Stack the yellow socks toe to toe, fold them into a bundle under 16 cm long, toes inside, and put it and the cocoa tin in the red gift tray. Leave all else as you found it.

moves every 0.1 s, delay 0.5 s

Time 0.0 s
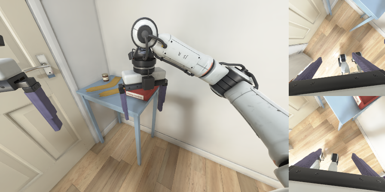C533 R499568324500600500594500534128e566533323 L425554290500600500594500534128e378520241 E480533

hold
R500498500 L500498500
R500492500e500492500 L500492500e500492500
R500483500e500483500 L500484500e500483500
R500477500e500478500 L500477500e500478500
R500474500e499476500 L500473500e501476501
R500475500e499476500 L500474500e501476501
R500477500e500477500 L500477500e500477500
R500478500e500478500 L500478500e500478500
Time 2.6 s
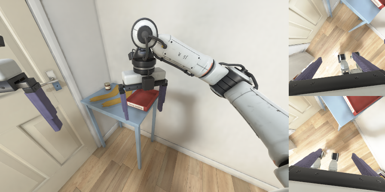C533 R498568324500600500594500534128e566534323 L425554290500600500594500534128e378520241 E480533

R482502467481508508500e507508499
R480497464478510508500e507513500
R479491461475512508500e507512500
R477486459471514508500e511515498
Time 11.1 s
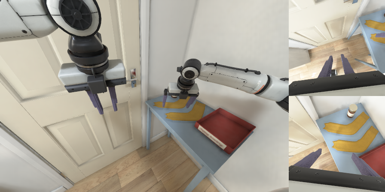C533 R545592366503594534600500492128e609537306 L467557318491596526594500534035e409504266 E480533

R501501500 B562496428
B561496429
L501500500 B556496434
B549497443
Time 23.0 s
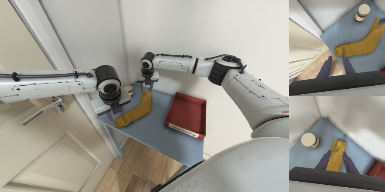C542 R499608385496595532599499515050e569540330 L463596323485596523583500555041e410517267 E475542

R473500459498490500500 L496457473500495500500e496477482
R472500459498490500500 L496457473499496500500e496478481
R472500458498489499500 L496457472499496501500
R475505461498489499500 L496459473500495501500
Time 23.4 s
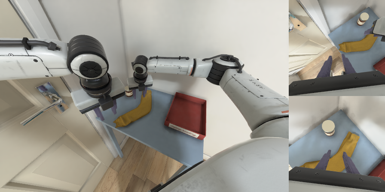C542 R489608369492595529596499529050e567540330 L461580313483596523580500560041e407507261 E475542

R479512467498491500500e483503500 L496461475500495501500
R485519477499494500500 L497467480
R493522490 L498478486500498500500e502486486
R498520498 L499488492e502488489
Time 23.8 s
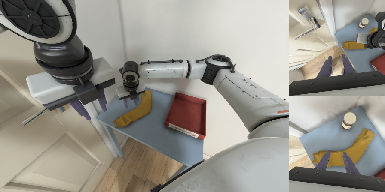C542 R476609349488596525589499546050e558540331 L459559300481595523575500566041e404495251 E475542

R500510500 Le502494495
R500503500
hold
L500500500
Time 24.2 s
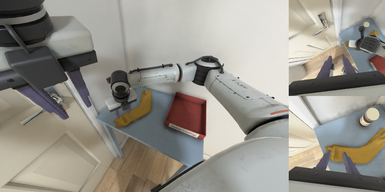C541 R468614336486597522583499556050e551543331 L458543290479595522572500570041e404488244 E475542

R500502501500499500500
R500507501500498500500
R500511501500497500500
R500510501
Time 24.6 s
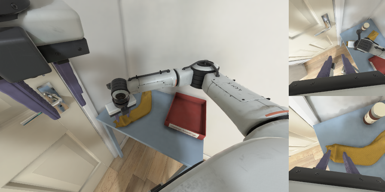C542 R467619336486597522583500556050e551544330 L457541288478595522571500570041e404487242 E475542

R500508501500499500500
R500507500
R500505500
hold
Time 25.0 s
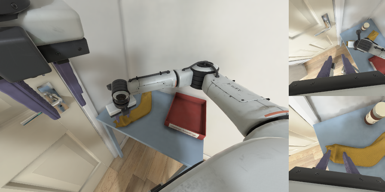C542 R467621337485597521581500558050e551546330 L457541288478595522571500570041e404487242 E475542

R500502500
hold
hold
R495502497500500500490
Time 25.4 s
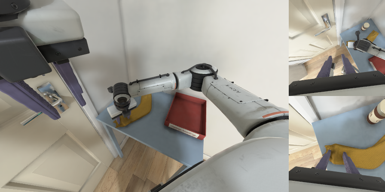C541 R467624337485597521581500559050e551547330 L457541288478595522571500570041e404487242 E475542

R490502494500500500490
R490502493499500500490
R493502495
R496502497
R498502499500500501490
R500502499500500501490
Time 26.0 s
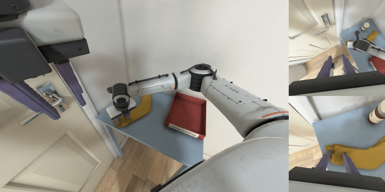C541 R465624336485596522581499559050e549547330 L457541288478595522571500570041e404487242 E475542

R500502499500500500490
hold
R500502499499500500490
R501502500499500500490
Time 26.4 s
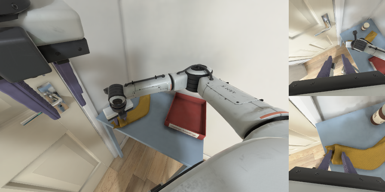C541 R463624335485597521581500559040e547548330 L457541288478595522571500570041e404487242 E475542

R501502500499500500490
R500502499500500500490
R500502499500500500490
R500502499500500500490
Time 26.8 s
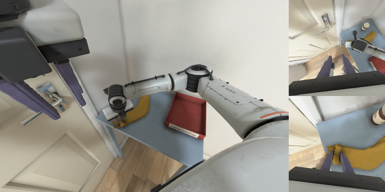C541 R463624335485596521581500559031e547548330 L457541288478595522571500570041e404487242 E475542

R501502500499500500492
R501502500499500500494
hold
hold
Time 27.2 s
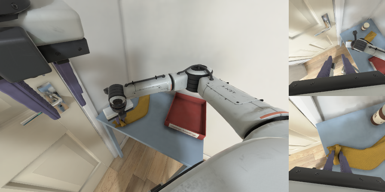C541 R463624335485596521581500559016e547548330 L457541288478595522571500570041e404487242 E475542

hold
hold
R502493501499497502500
R504483503497493505500
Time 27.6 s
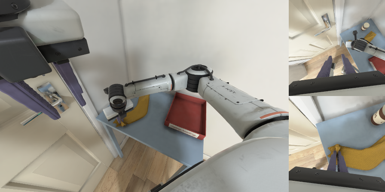C541 R463624335485597521581500559006e548548330 L457541288478595522571500570041e404487242 E475542

R506474506495489508500
R509469509494486510500
R513469513494485511500
R516473515494485511500
R519481517494485511490
R520488519494485511500e533503492
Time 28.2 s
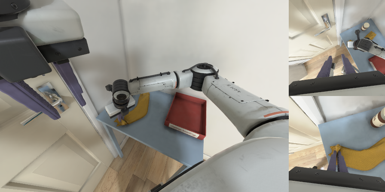C542 R465619335479596517576506565006e552547330 L457541288478595522571500570041e404487242 E475542

R522497520494485511500
R523504521494485511500
R524511521494485510500
R523513521494485510500
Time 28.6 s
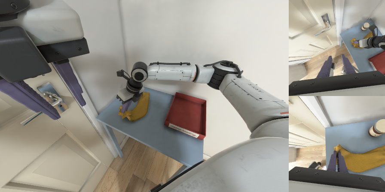C541 R472606342459591499555525580006e573545328 L457541288478595522571500570041e404487242 E475542

R521514519495487509500
R518515515497490507500
R514517512499494504500
R512519510
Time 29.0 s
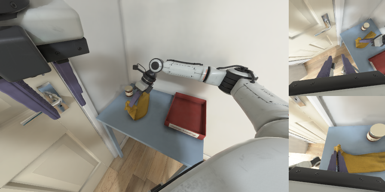C542 R482607351447583480531540586005e581550325 L457541288478595522571500570041e404487242 E475542

R510519509
R508517508
R504511505
hold
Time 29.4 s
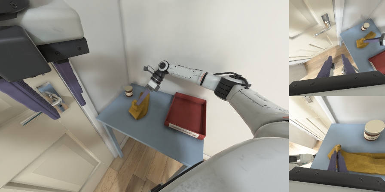C542 R490613358442575467513548587005e579556325 L457541288478595522571500570041e404487242 E475542

R501501500
hold
hold
hold
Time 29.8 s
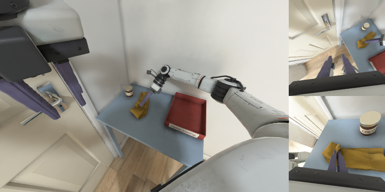C542 R493620361442575467513548587005e578559325 L457541288478595522571500570041e404487242 E475542

hold
hold
R500500500500499500535
hold
R500500500500500500500
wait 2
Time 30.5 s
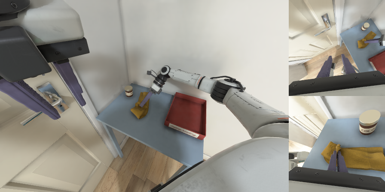C541 R493620362442575468513548587005e578559325 L457541288478595522571500570041e404487242 E475542

hold
R500497501501500498500
R501488501504500495500
R502478503507501492500e507479503
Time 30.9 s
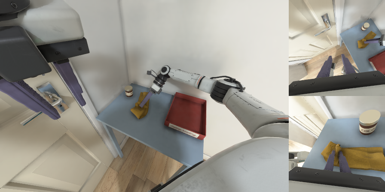C542 R493620361442575467513548587038e577559325 L457541288478595522571500570041e404487242 E475542

R503472507508501490500
R504476517509501488500
R506486531510501487500
R508494541511501487500
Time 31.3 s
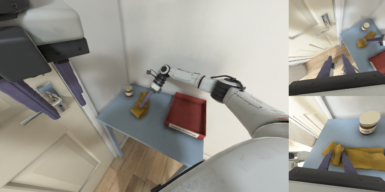C542 R493618362445578469515545588040e578557325 L457541288478595522571500570041e404487242 E475542

R509499545512501486500
R509501547512501486500
R509502547512502486500
R507507540510502489500
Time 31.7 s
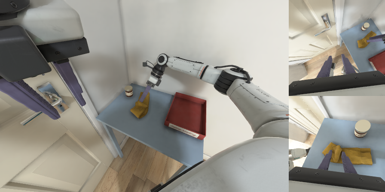C541 R495608369459589482523529593040e575547328 L457541288478595522571500570041e404487242 E475542

R505516527507501493500
R503524514504500496500
R501526505
R500518502
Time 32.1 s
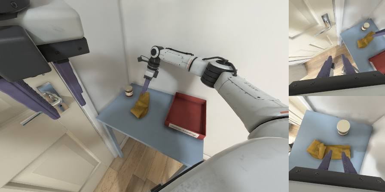C541 R499608387475597496528511595040e564544330 L457541288478595522571500570041e404487242 E475542

R500508501
hold
hold
R499506498e500500501
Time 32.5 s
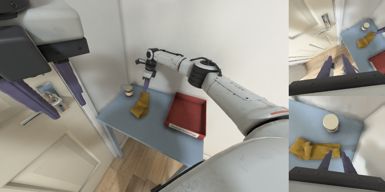C542 R501616397485599504529500596040e551545330 L457541288478595522571500570041e404487242 E475542

R499511496500499500500e502501501
R499511497
R499509499500499500500
R499508499
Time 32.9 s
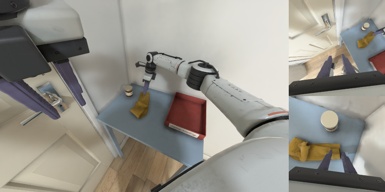C541 R501618397485599505529500596040e551546330 L457541288478595522571500570041e404487242 E475542

R499507499
R500504500
hold
hold
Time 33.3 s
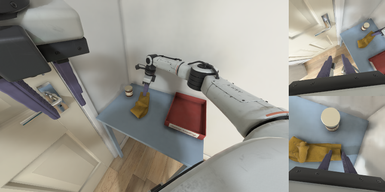C542 R500623396485599504528500596040e551547330 L457541288478595522571500570041e404487242 E475542

R498503495500500500490
R497503489500500500490
R497503488500500500490
R499504491
R500503496500500499490
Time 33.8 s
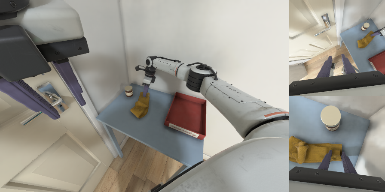C541 R500624396485599504528500596040e551548330 L457541288478595522571500570041e404487242 E475542

R500503498499500499490
R500504499499500500490
R501503499500500500490
R501503500500500500494
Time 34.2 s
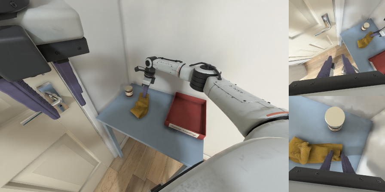C541 R499624392484599505528500596030e556548330 L457541288478595522571500570041e404487242 E475542

R501504500500500500494
hold
hold
R500493498503501498500
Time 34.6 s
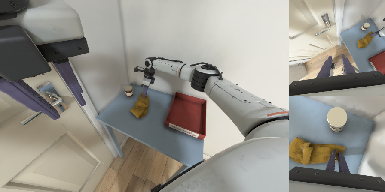C541 R499624391485599504528500596011e556548330 L457541288478595522571500570041e404487242 E475542

R499482495507502497500
R497473492510502497490
R496470487511502497500
R494471482511503497500
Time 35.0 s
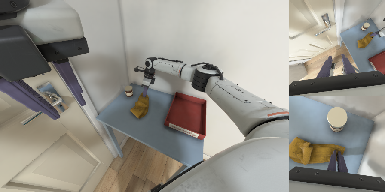C541 R499624391484599505528500596006e556548330 L457541288478595522571500570041e404487242 E475542

R493474478512503497500
R492480473512503496500e507485499
R490486470512504496500e499485500
R489494468513504496500e493492501
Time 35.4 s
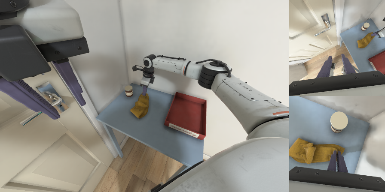C541 R498615389489598517530488595005e565542330 L457541288478595522571500570041e404487242 E475542

R489502468513503496500
R489507468512503496500
R489509468511503497500
R491511472509503497500
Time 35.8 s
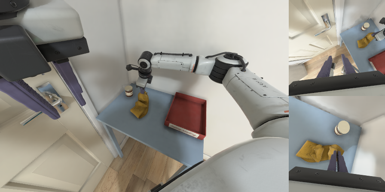C542 R495606380494594533533471590005e569538330 L457541288478595522571500570041e404487242 E475542

R493514478506502498500
R494516483503501499500
R495518486
R496517488
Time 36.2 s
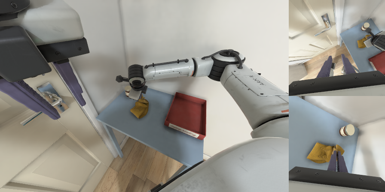C542 R490606364502585553535450579005e562537330 L457541288478595522571500570041e404487242 E475542

R497515491
R498509494
hold
hold
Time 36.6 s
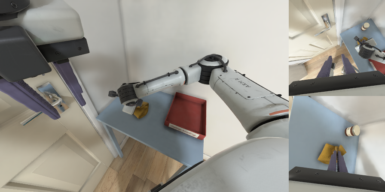C542 R487611356505580559536443574005e555540331 L457541288478595522571500570041e404487242 E475542

hold
R500500500500500500519
hold
hold
